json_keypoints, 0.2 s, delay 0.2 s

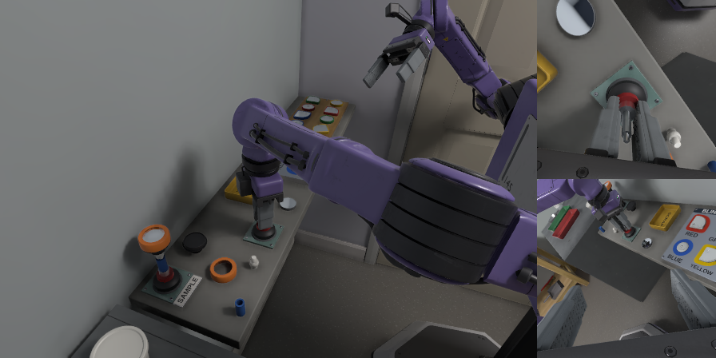R 354 -286 235, 47 73 -49, 61 -67 -43, 94. L 568 28 45, 1 0 -100, -53 85 0, 18. Base. Camera 436 521 518, 19 -78 -59, -97 -23 -1
{"right": {"points": [298.1, -374.4, 294.7, 319.6, -248.1, 259.6, 388.7, -324.7, 211.1]}, "left": {"points": [567.4, 28.1, 165.4, 557.9, 44.3, 45.4, 578.2, 12.0, 45.5]}, "base": [0.0, 0.0, 0.000]}

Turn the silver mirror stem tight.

{"right": {"points": [298.0, -374.6, 294.7, 319.5, -248.3, 259.6, 388.6, -324.9, 211.1]}, "left": {"points": [566.8, 26.4, 165.3, 571.7, 42.4, 45.4, 563.9, 11.3, 45.2]}, "base": [-0.1, 0.0, 0.000]}
